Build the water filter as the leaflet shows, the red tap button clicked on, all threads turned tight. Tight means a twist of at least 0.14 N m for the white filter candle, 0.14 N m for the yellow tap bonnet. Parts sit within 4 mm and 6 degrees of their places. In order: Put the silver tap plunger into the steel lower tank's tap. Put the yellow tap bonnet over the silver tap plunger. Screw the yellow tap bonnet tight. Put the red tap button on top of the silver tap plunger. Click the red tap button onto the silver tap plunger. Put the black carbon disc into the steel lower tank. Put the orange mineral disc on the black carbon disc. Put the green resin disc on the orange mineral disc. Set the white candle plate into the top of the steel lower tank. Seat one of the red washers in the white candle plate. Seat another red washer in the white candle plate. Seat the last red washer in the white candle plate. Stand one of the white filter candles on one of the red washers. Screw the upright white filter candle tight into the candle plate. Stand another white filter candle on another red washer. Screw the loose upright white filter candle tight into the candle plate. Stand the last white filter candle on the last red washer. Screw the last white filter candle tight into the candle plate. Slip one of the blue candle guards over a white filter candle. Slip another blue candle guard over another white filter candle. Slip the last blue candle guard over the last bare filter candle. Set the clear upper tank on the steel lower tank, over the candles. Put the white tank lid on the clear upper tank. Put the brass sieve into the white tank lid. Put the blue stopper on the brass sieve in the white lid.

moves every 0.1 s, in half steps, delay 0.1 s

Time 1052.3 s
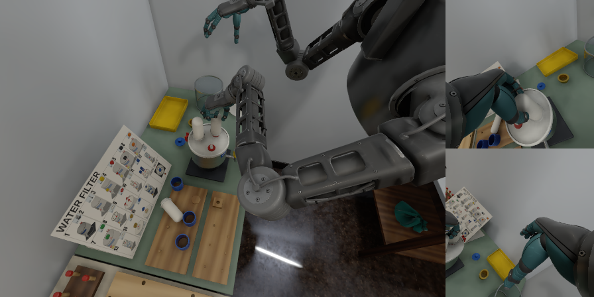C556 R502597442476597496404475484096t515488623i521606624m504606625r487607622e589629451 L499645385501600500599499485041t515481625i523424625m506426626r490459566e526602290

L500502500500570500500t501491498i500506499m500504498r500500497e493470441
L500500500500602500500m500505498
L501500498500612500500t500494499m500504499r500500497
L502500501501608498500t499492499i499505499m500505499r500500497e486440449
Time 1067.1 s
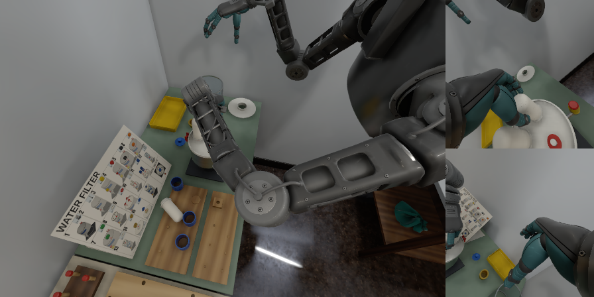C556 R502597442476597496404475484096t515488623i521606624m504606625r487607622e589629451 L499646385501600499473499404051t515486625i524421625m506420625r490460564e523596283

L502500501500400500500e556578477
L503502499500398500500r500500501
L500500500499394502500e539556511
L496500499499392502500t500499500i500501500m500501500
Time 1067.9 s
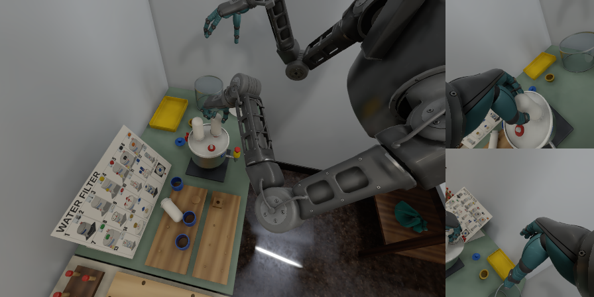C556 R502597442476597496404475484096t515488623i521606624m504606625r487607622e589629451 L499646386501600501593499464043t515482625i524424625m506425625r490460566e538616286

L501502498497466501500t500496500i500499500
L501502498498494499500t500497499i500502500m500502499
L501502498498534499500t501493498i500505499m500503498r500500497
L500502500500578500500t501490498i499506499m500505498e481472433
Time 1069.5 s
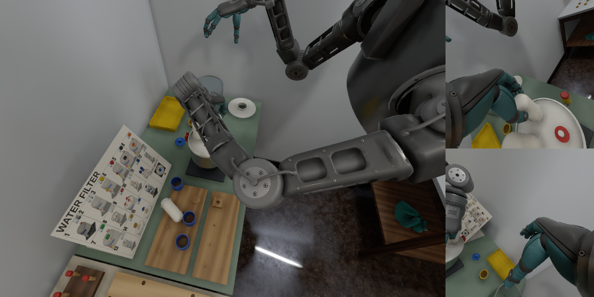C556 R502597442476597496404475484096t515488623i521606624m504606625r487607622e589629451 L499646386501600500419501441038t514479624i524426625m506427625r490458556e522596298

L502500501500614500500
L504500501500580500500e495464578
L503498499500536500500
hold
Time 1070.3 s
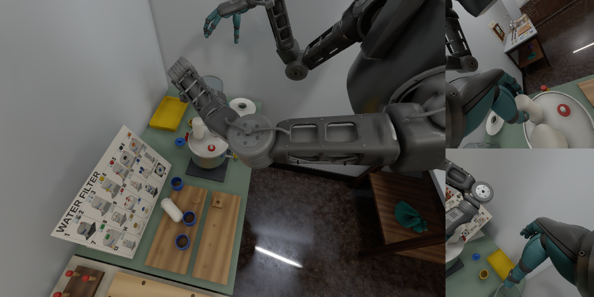C556 R502597442476597496404475484096t515488623i521606624m504606625r487607622e589629451 L499646386501600500400501492038t515481625i524427625m506428625r490457556e520589314

L501510498500454500500t500503500i500497500m500497500
L501508498498418499500t500504500i500495500m500495500
L500504496497394501500t501505500i500494500m500494500r500501504
L499500497499388502500t501503500r500502506
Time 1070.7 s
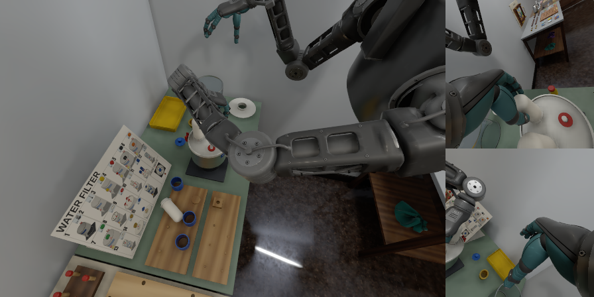C556 R502597442476597496404475484096t515488623i521606624m504606625r487607622e589629451 L499647386501600499411501455046t515485625i524423625m506424625r490458556e520593306

L498500499502388501500i500498500r500502507e522524390
L498500499502388501500r500501506
L500500500500390500500e533528421
L502500501500394500500t500499500r500500502e554564450
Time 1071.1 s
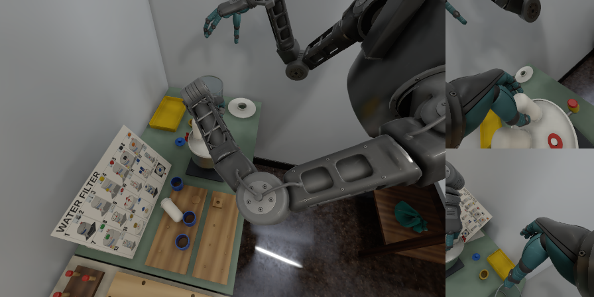C556 R502597442476597496404475484096t515488623i521606624m504606625r487607622e589629451 L499648385501600499478499402051t515487625i524421625m506421625r490460565e526600281

L502500501502394501500r500500501e565580476
L500500500499392502500
L498500499499392502500m501500500e543552510
L497498501499392502500t500499500i500501500m501501500
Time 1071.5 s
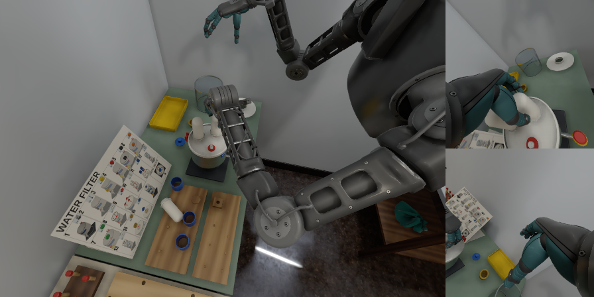C556 R502597442476597496404475484096t515488623i521606624m504606625r487607622e589629451 L499648385502600499551499414051t515486625i524421625m506421625r490460566e537613279

L500500500499390502500t500495500i500505500m500505500
L502500501499388502500m500505500
L500498500499406502500t499495500i500505500m500505500
L500498500497434501500t499495500i499500500m500501500
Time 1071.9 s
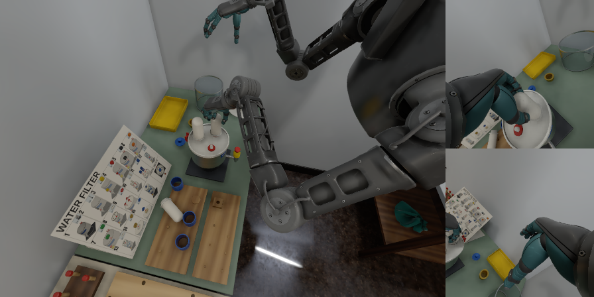C556 R503597442476597496404475484096t515488623i521606624m504606625r487607622e589629451 L499647386501600501596499471042t515481625i524425625m506425626r490460566e544622292

L501500498497466501500t500497499i499501500m500502499
L501502498497494501500t501493498i499504499m500504498r500500498
L500502500498534499500t502487497i499508499m500507498r500500497
L500500500498578499500t501486497m500507498r500500497e476474435
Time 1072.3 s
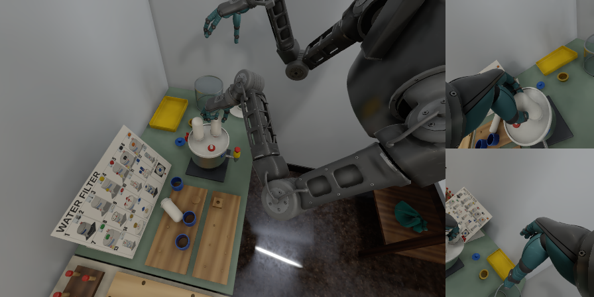C556 R502597442476597496404475484096t515488623i521606624m504606625r487607622e589629451 L499647386501600500597499476038t515479624i524425625m506426625r490460564e544623294

L500500500500608500500i499509499m500508499r500500497
L500500500503616499500r500500497
L500500500503614499500t500486497
L502498501503610499500r500499497
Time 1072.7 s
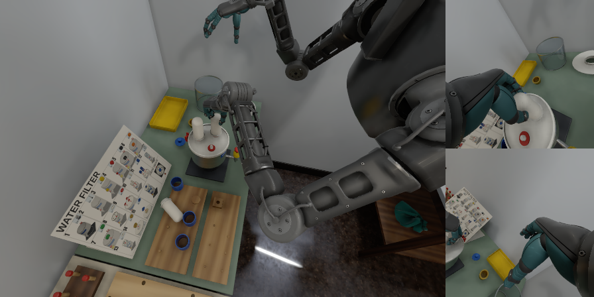C556 R502597442476597496404475484096t515488623i521606624m504606625r487607622e589629451 L499648386500600499553499415037t515478624i523426625m506427625r490460560e537614280

L502500501501608498500
L502500501501606498500e457454517
L502498501501608498500r500499498
L503498499501612498500
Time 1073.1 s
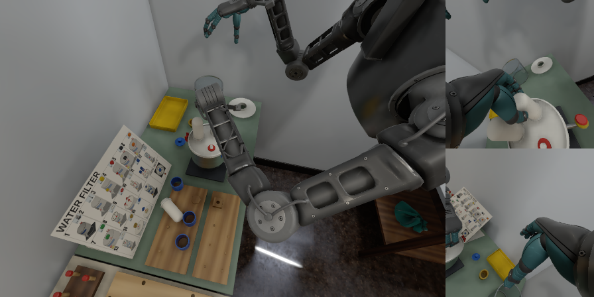C556 R502597442476597496404475484096t515488623i521606624m504606625r487607622e589629451 L498648385500600499480499402037t515478624i523426625m506427625r490459558e529605282

L504498501501616498500
L504498501501618498500i500508498r500499499
L504498501501618498500e470450609
L501498503503618499500t494485497i500506499r500499499
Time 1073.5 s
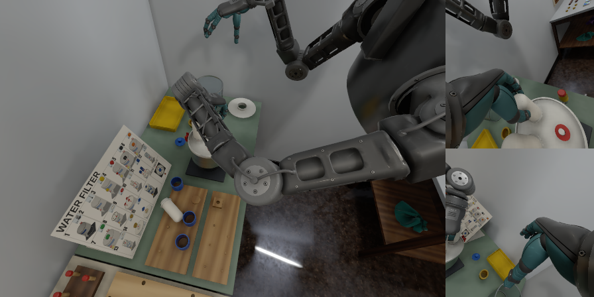C556 R503597442476597496404475484096t515488623i521606624m504606625r487607622e589629451 L499648385501600500415501447035t520478624i523429624m506427625r490457556e523598301

L499498504502604501500t492486497i500503500
L500498504500562500500t491489497i500502500m500508497
hold
L501504503499504502500t493497499i500499500
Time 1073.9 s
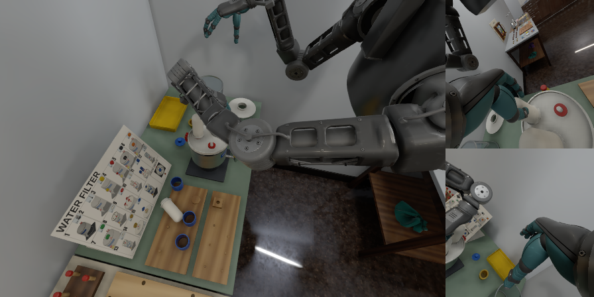C556 R502597442476597496404475484096t515488623i521606624m504606625r487607622e589629451 L499647385502600500400502493026t517472623i523433624m506428625r490457556e521592314

Lt494498499m500505498
Lt495499500i500498500m500504499
Lt497499500m500503499
Lt499499500i500501500m500501500
Lt500501500i500499500m500498500
L500504504t500503500i500497500m500496500
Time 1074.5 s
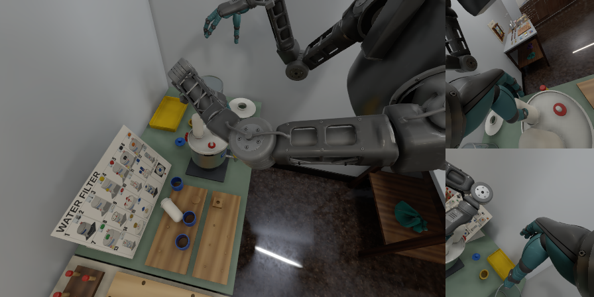C556 R502597442476597496404475484096t515488623i521606624m504606625r487607622e589629451 L499647385501600500400501493029t517474623i523432624m507429624r490457556e521592314

Lt499507500i500493500m500493500r500501501
Lt497511501i500491501m500493501r500502505
Lt495511501i500492501r500501505
Lt495508500r500501505
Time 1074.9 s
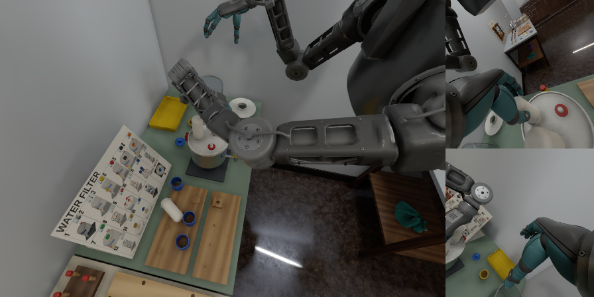C556 R502597442476597496404475484096t515488623i521606624m504606625r487607622e589629451 L499647386501600500400501493047t517484624i523424625m507421625r490459559e521592315

Lt498503500r500501505
Lt500499500i500499500r500501505
hold
Lt501498500
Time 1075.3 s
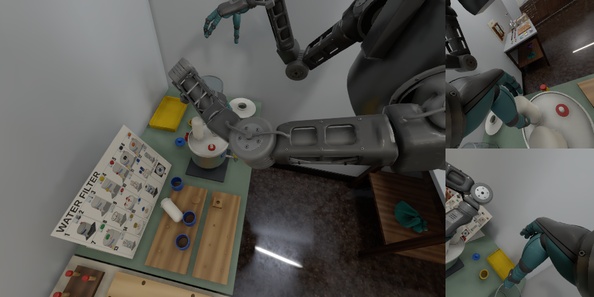C556 R502597442476597496404475484096t515488623i521606624m504606625r487607622e589629451 L499647386501600500400501493053t514488624i523420625m507420625r490460565e521592315

hold
hold
L495502502499494502500t500499500
L491502505499484502500
L492500503499460502500
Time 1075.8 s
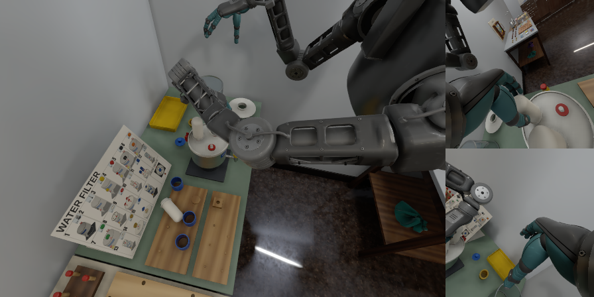C556 R502597442476597496404475484096t515488623i521606624m504606625r487607622e589629451 L498648386500600500401500488052t515487624i523420625m507420625r490460566e521592314

L496500500499438502500t500495500i500505500m500505500e498518439
L499502497500426500500
L501500498502428501500t500495500i500505500m500505500
L500500500502440501500t500496500i500499500m499500500
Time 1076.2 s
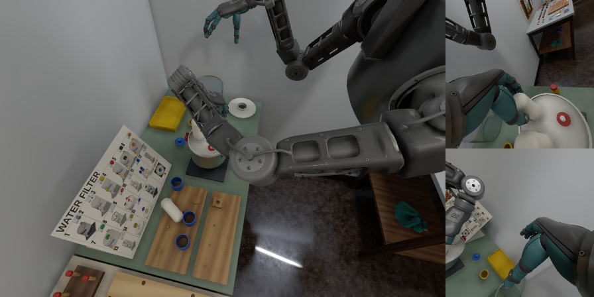C556 R503597442476597496404475484096t515488623i521606624m504606625r487607622e589629451 L498648386499600499417499444043t515482624i524424625m507424626r490460566e522597301

L498500499502456501500t500496500m500499500
Lt500496500
L500500500500506500500t500495499i500504500m500505499
L500500500498546499500t501489498i500508499m500509498r500500497
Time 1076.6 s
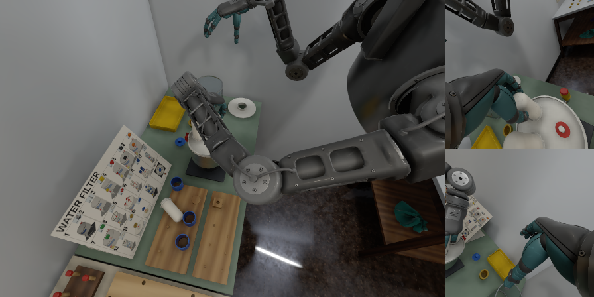C556 R502597442476597496404475484096t515488623i521606624m504606625r487607622e589629451 L498648386499600500428499431040t515478624i524423625m506423626r490460566e523599296

L501500503500578500500t501484496i499511498m500511497
L501500503501594498500m500509498r500500497
L502498501499590497500t496482496i499510499m500509498r500500497
L502498501498560499500t494482496m500507499
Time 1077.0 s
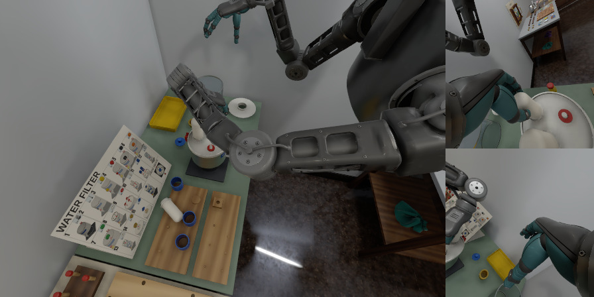C556 R502597442476597496404475484096t515488623i521606624m504606625r487607622e589629451 L497648386500600500402500482037t521478624i523425625m506428625r490459562e521593313

Lt492483496r500500497
Lt493482495i500511498m501505498r500499497
L501500498500502500500
Lt493482495r500499498
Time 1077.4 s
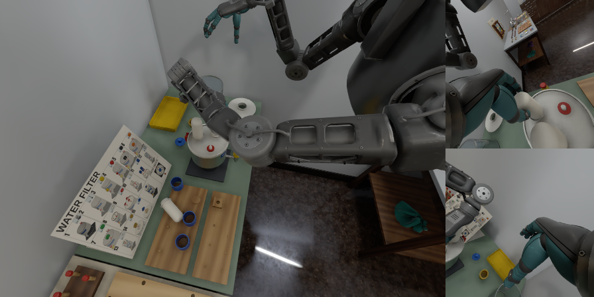C556 R502597442476597496404475484096t515488623i521606624m504606625r487607622e589629451 L497648386500600500400500492036t519478624i523425626m506429625r490459558e521592316

hold
Lt494486497i500508499m500503499
Lt498495499i500503500m500501500
Lt501501500i500499500m500499500r500500501
Lt501503500i500497500m500497500
Lt500505500i500495500m500495500
L500500500t498507500i500494500m500492500r500501504
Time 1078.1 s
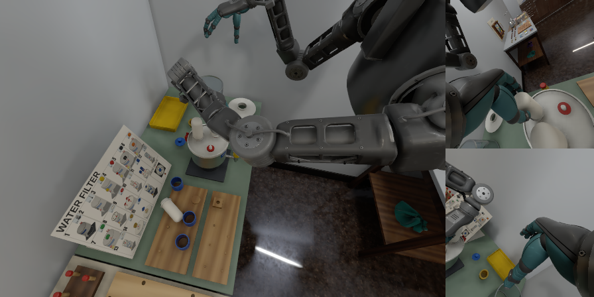C556 R502597442476597496404475484096t515488623i521606624m504606625r487607622e589629451 L498648386500600500400500493043t519481624i524421626m506425625r490458558e521592316

Lt497506500i500498500r500501505
Lt497503500m501497500r500501505
Lr500501504
hold
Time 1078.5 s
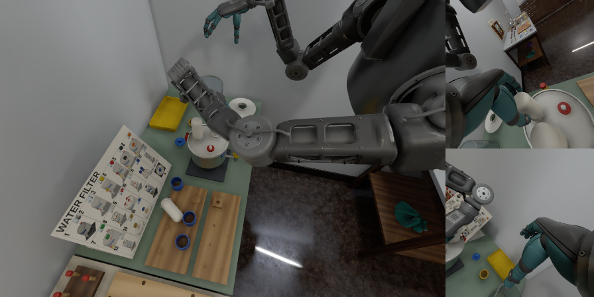C556 R502597442476597496404475484096t515488623i521606624m504606625r487607622e589629451 L498648386500600500400500493053t516487624i523419626m506419625r490460563e521592316

Lr500500502
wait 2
L500472500e490480492
L499446497t499503500i500497500m500497500e481462484
L491432486503496503500e477460465
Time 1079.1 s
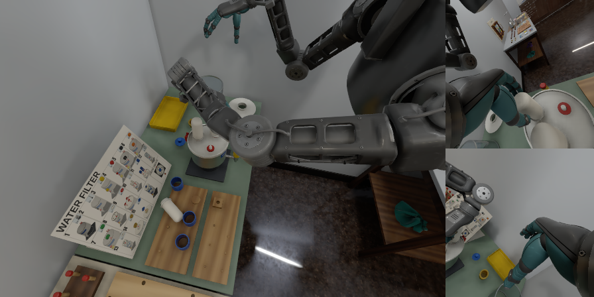C556 R503597442476597496404475484096t515488623i521606624m504606625r487607622e589629451 L498644386500600500400500493053t516487624i523419626m507419625r490460566e520588314

L484442470504492506500e480468447
L471466443506486507500t500501500e482474424
L460494422505484509500e490486410
L453522406507484509500e499500403
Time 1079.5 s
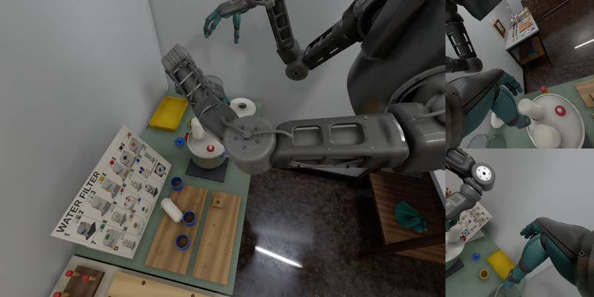C556 R502597442476597496404475484096t515488623i521606624m504606625r487607622e589629451 L494634381496600502401496488058t515490624i524416626m507417625r490460566e517583305

L451538406508482512500
L450552407508480512500
L451556410506480513500
L455560412506482513500
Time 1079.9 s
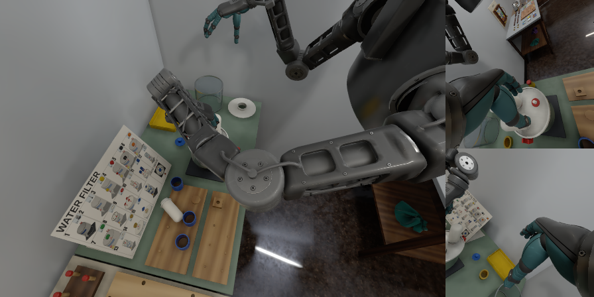C556 R502597442476597496404475484096t515488623i521606624m504606625r487607622e589629451 L483643359486599507404489473058t515490624i524416626m507417625r490460566e519586282

L454562413508480514500
L456568414507480516500
L457570417505480515500
L459572419505480515500
